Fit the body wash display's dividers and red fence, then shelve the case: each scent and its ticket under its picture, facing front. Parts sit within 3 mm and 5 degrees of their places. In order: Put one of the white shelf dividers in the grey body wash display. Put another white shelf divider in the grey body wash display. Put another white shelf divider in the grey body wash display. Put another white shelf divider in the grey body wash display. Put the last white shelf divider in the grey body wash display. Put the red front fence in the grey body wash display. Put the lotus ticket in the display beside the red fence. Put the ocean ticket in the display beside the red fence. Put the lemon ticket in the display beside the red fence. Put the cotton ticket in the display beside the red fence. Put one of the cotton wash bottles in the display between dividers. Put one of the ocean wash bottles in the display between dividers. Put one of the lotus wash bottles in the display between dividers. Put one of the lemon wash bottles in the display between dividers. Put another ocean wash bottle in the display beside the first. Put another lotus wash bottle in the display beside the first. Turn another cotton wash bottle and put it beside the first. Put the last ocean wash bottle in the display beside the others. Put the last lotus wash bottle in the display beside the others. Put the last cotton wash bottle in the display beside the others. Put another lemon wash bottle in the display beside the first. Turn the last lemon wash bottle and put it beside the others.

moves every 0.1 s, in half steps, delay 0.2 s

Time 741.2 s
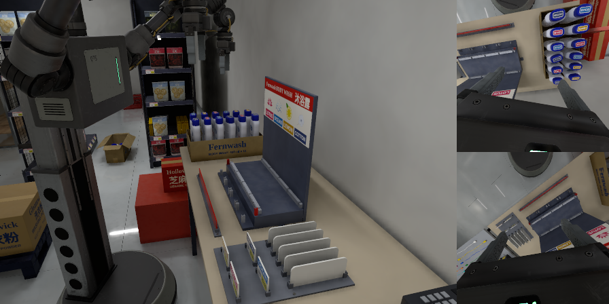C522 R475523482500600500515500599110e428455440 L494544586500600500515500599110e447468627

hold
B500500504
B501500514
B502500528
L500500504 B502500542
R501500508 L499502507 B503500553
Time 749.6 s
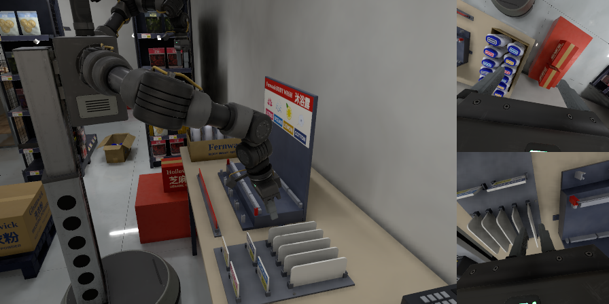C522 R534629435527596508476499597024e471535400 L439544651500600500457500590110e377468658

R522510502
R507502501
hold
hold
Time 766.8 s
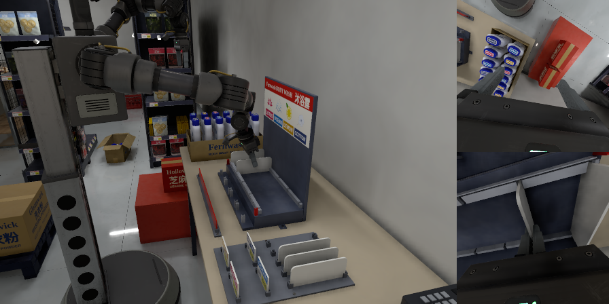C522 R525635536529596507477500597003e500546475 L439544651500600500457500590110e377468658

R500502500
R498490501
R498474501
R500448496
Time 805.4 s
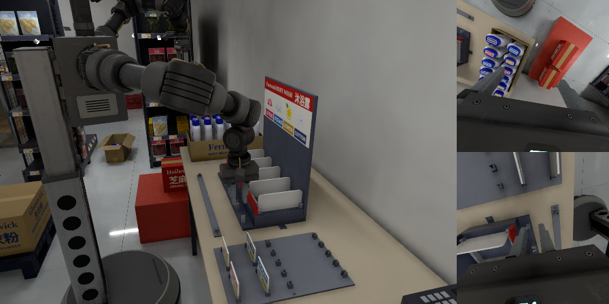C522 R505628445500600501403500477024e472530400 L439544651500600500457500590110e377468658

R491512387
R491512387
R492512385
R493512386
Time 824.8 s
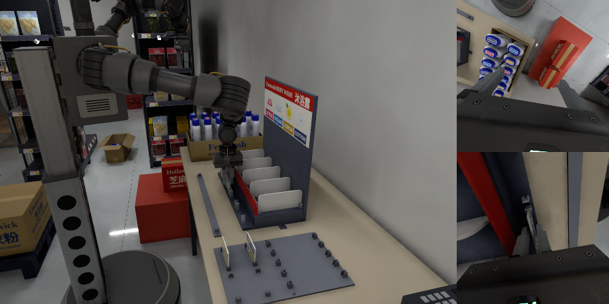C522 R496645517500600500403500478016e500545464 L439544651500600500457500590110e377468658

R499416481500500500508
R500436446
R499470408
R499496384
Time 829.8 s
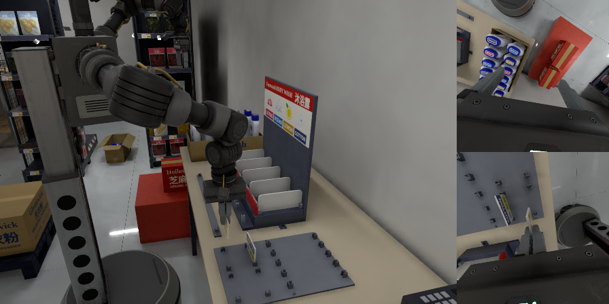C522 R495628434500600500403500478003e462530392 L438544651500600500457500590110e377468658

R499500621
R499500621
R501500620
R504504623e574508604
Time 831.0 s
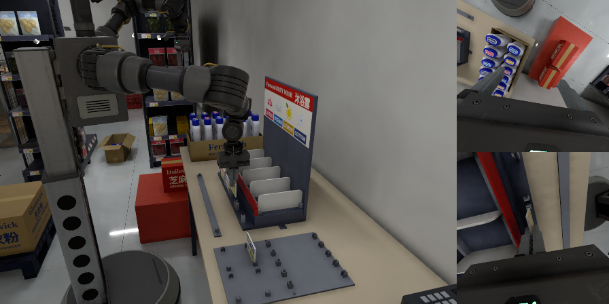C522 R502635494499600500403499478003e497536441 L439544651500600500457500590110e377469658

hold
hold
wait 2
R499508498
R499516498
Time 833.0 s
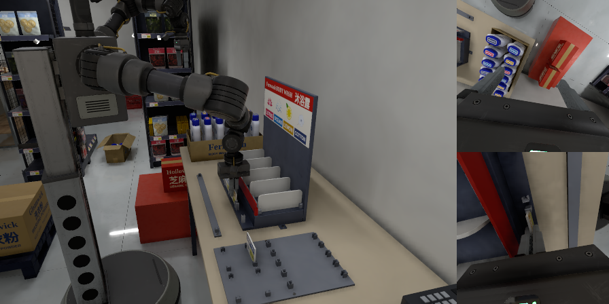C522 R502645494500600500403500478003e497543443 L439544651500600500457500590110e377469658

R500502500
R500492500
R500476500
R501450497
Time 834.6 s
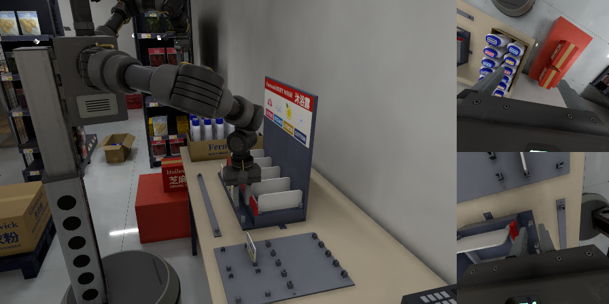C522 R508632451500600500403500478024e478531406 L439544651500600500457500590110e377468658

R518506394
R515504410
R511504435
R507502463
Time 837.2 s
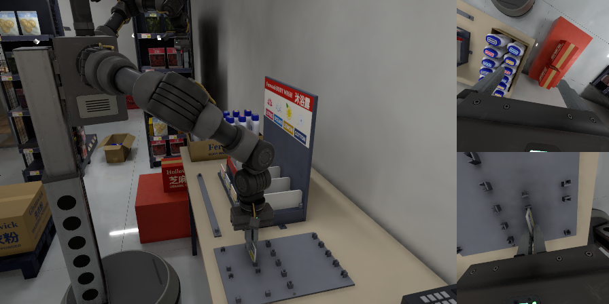C522 R513647422500600500403500478003e472536401 L439544651500600500457500590110e377468658

R500484500
R500464500
R500432504
R494412513
R488420546
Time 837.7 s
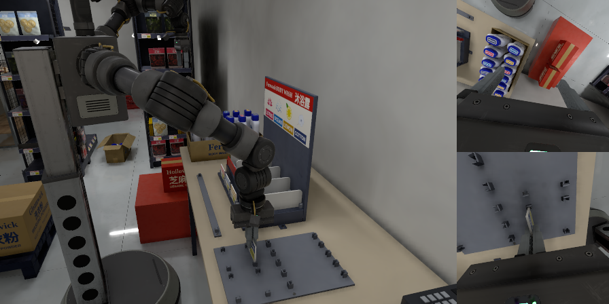C522 R513642422500600500403500478003e470533399 L439544651500600500457500590110e377468658

R479448582e518480512
R475476605
R475492614
R475504616
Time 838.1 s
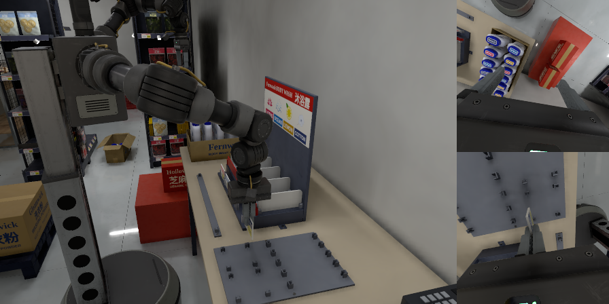C522 R510628433500600500403500478003e471529400 L438544651500600500457500590110e377468658

R479510614
R488522608
R497532600
R504532578e543516565
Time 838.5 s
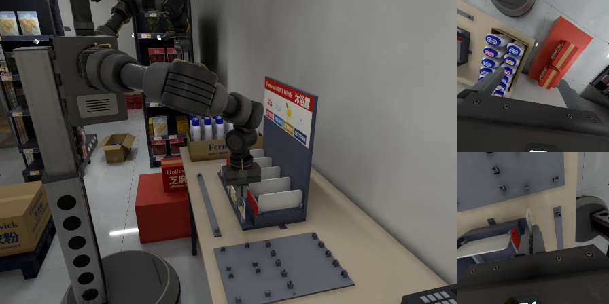C522 R506630459500600500402500478003e482531412 L439544651500600500457500590110e377468658

R507524549e530508548
R505512522e513502521
Re502504506
hold
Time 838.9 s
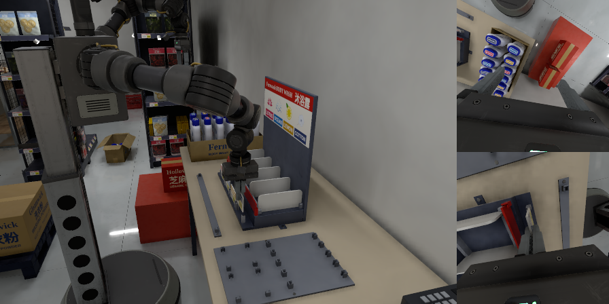C522 R507635470500600500403500478003e489534422 L439545652500600500457500590110e377469658

hold
hold
hold
hold
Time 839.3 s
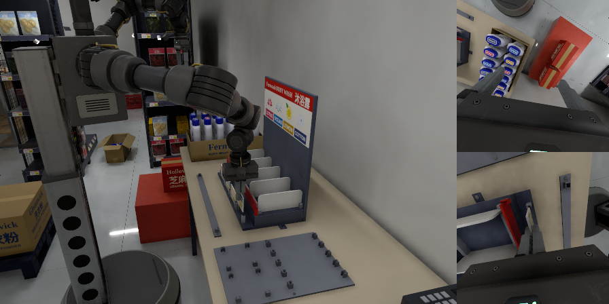C522 R507635470500600500402500478003e489534422 L439544651500600500457500590110e377468658

hold
R500508500
R502516499
R502524499
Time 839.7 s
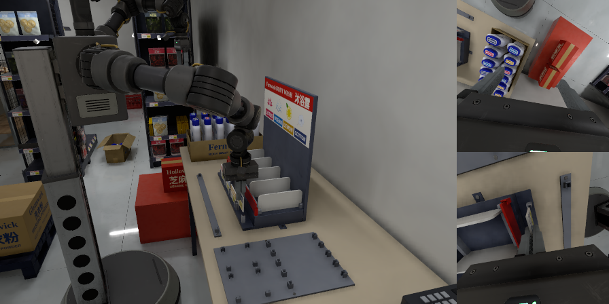C522 R507635470500600500402500478003e489534422 L439544651500600500457500590110e377468658

R500524500
R498528501
R500530500
R500528500
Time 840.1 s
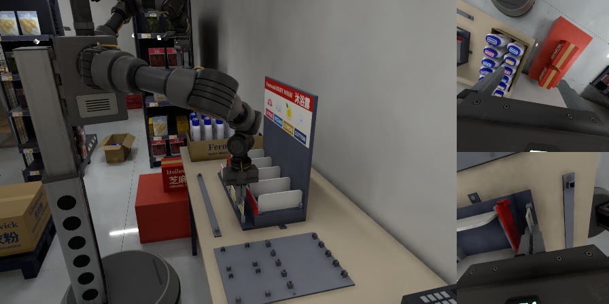C522 R507640470500600500403500478003e489537423 L439544651500600500457500590110e377468658

R502524499
R500514500
hold
hold
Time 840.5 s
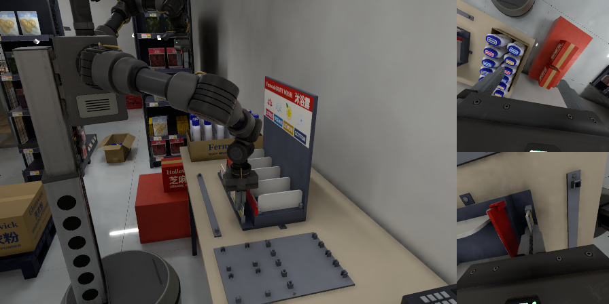C522 R507645470500600500403500478003e490540424 L439544651500600500457500590110e377468658

hold
R502502499500500500513
hold
hold
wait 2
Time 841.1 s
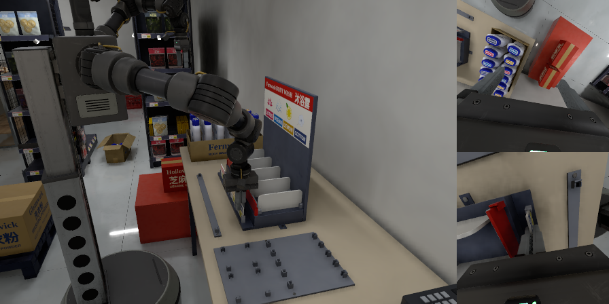C522 R507645470500600500403500478013e490540424 L439544651500600500457500590110e377468658

hold
R498490501
R498474501
R499448498
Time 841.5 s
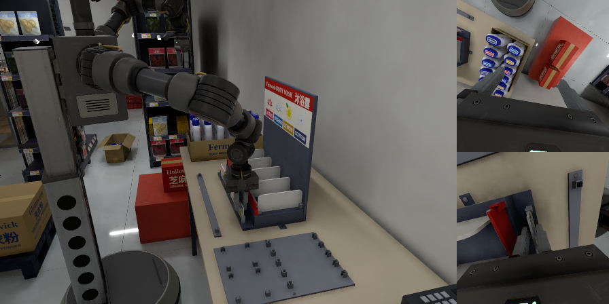C522 R507645470500600500403500478016e489540424 L439544651500600500457500590110e377468658

R499418496501500497500
R495400483501500493540e477446453
R491396463504500483540e456448429
R487402445506500476540e436458410
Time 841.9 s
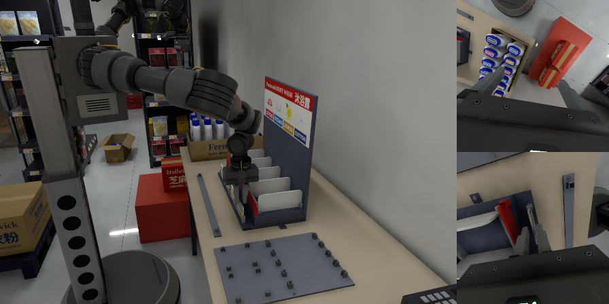C522 R507633470501600501403501478016e487532418 L439544651500600500457500590110e377468659

R484406433508500471540e416470398
R483404431507500469530
R483406431507500469500
R484404433507500469500
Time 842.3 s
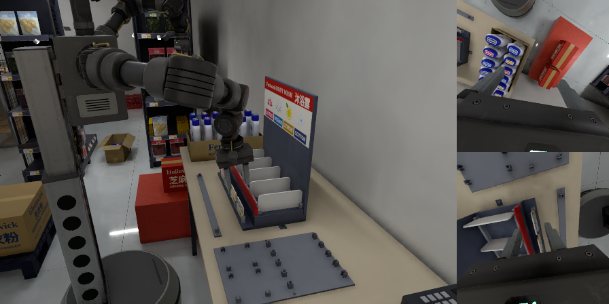C522 R504613459518598505404519478062e471525399 L439544651500600500457500590110e377469658

R484406433507500469500
R484406433507500469500
R484404433507500469500e372520444
R486406432507500469500e367510454
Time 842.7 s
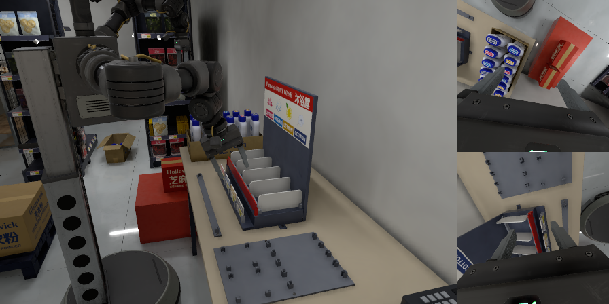C522 R501594445539592509411540480070e446528383 L439544651500600500457500590110e377468658

R485408435506500472500e367492463
R487420445505500474500e377484474
R491438461503500481500e410480485
R497464475502500488500e444488495
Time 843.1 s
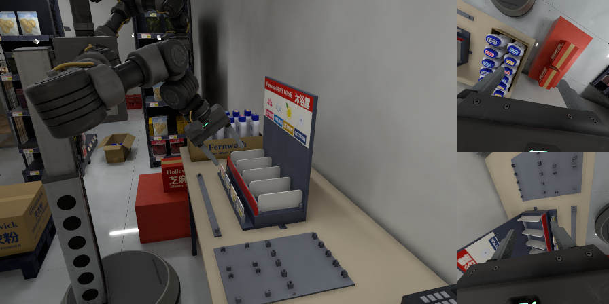C522 R498575432557581513421559482070e420528376 L439544651500600500457500590110e377468658

hold
hold
R500502500
hold
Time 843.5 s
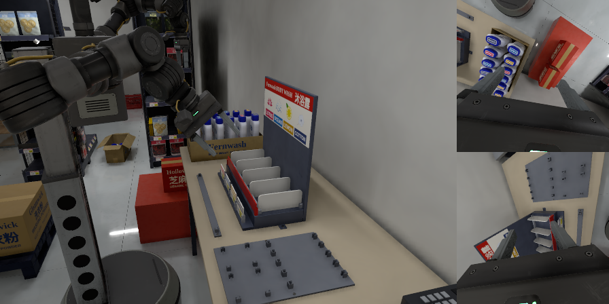C522 R497568428563577514425564483070e413527375 L439544651500600500457500590110e377468658

hold
R500498500
R500496500 L500496500
R500486500e498486501 L500486500e500486500
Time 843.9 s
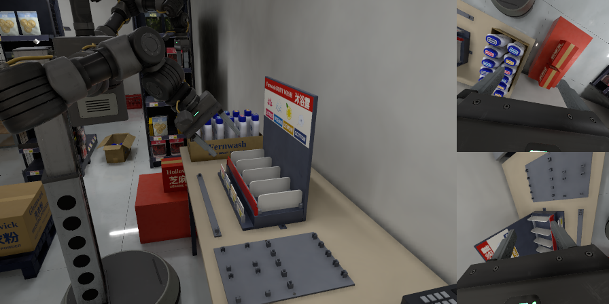C522 R496568428563577514425564483070e413527375 L439544651500600500457500590110e377468658

R500472500e498470501 L500472500e500470500
R500458500e498458501 L500458500e500456500
R498448501e500452500 L498448501e501450497
R498444501e502450499 L500444500e499448496
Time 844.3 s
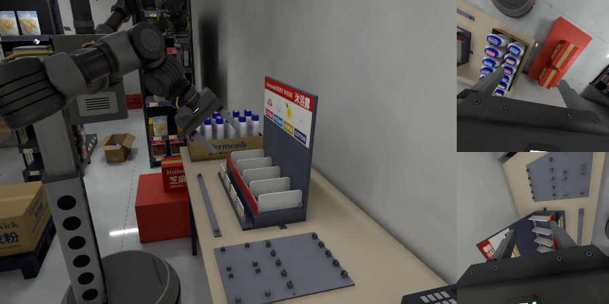C522 R497565428563577514425564483070e413522375 L439540651500600500457500590110e377463658

R500446500e502452499 L500446500e499452498
R502452499e500454500 L500452500e500454500
R502454499e500454500 L500454500e500454500
R500456500e498454501 L500456500e500454500
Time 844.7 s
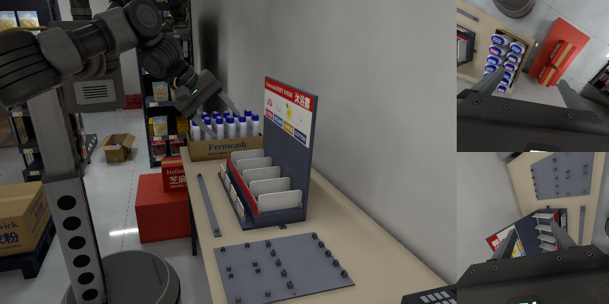C522 R496553428563577514425564483070e413512375 L439529651500600500457500590110e377453658

R498458501e498456501 L500458500e500456500
R498456501e498456501 L500456500e500456500
R500456500e500456500 L500456500e500456500
R500460500e498458501 L500460500e501458502
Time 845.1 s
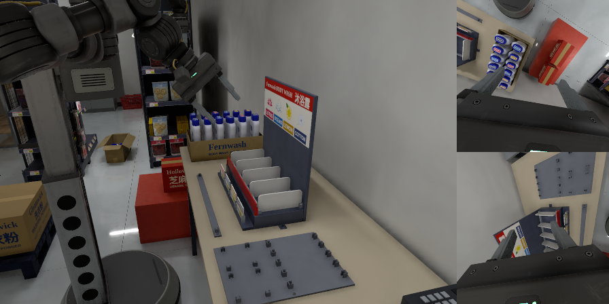C522 R496545428563577514425564483070e413502375 L439520651500600500457500590110e377444658

R500470500e496462500 L500470500e502464506
R500484500e496476500 L498484501e500480506
hold
hold
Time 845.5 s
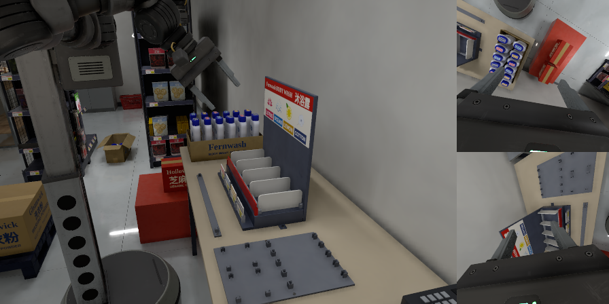C522 R496537428563577514425564483070e413495375 L439513651500600500457500590110e377437658

hold
L502498499
R500498500
B498500502
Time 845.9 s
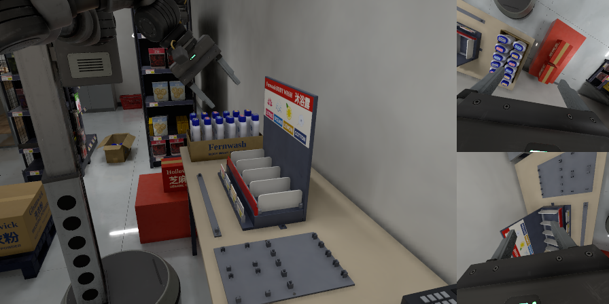C522 R496537428563577514425564483070e413495375 L439513651500600500457500590110e377437658

B491500508
B480500519
R494498500 L491498499 B468499531
B457498542
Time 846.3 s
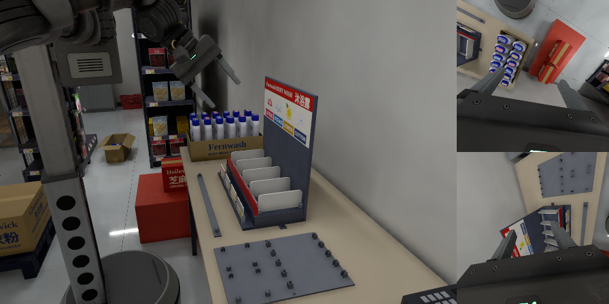C522 R497538429562577515425564481070e413495375 L436513652500600500456500590110e370437657

R488494498 L484494498 B449498550
B441497555
L497498497 B436497561
L499498496 B433496564
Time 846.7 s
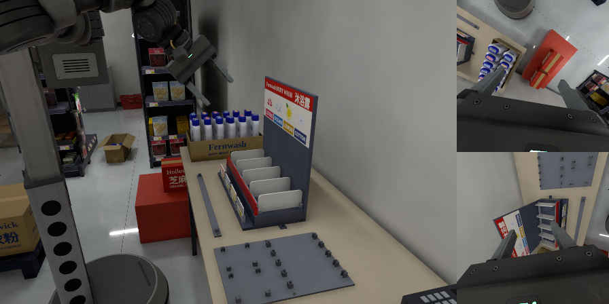C522 R490537438560577523429564472070e415495373 L401513651500600500445500583110e333437646

B434496563
R500500500 B435496562
B439497557
B446497551
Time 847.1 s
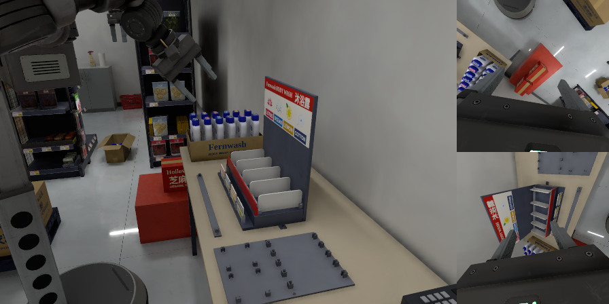C522 R479537449555577534435564459070e418495371 L351513641500600500430500572110e285437624

R506502498 B454498543
B464498534
L510502504 B475499523
B487499512
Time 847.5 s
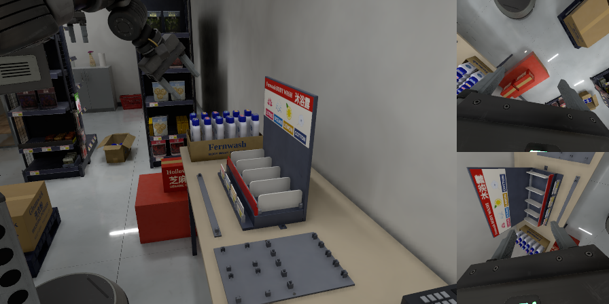C522 R469537455549576541442564450070e420495370 L314513626501600500421500561110e254437603

R503502503 L509504507 B496499500
B501499493
R503502503 B501499485
B500499478
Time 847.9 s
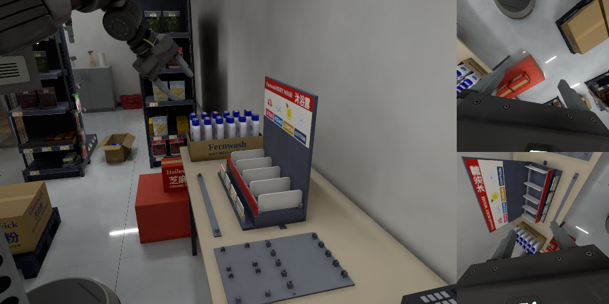C522 R467537455548577543443564449070e419495368 L308513623500600500419500559110e252437600

B500499469
R497498493 L498496494 B500499461
B500499454
L504500500 B500499447
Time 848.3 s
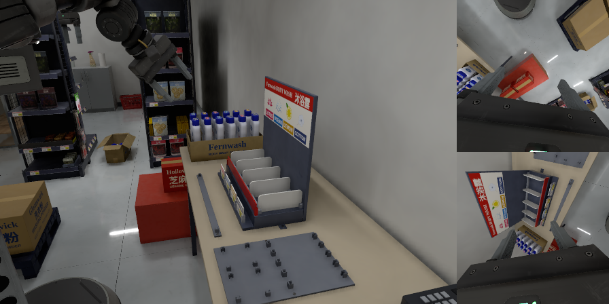C522 R465537443551577539439564453070e409495359 L320513623500600500424500565110e263437604

R502502499 B500499441
B500499436
B500499431
R497498497502502499500 L499498496 B499499425
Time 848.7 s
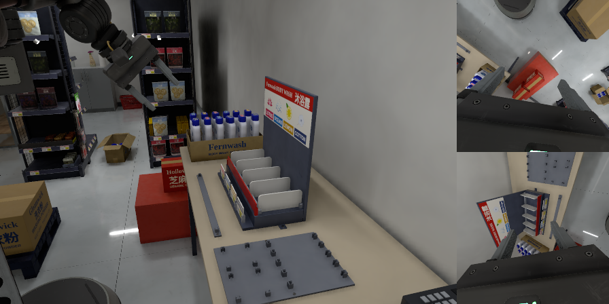C522 R458537414557577529432564465070e388495343 L348513618500600500437500577110e286437609

B499499422
B500499419
B500499417
L503500501 B499499416
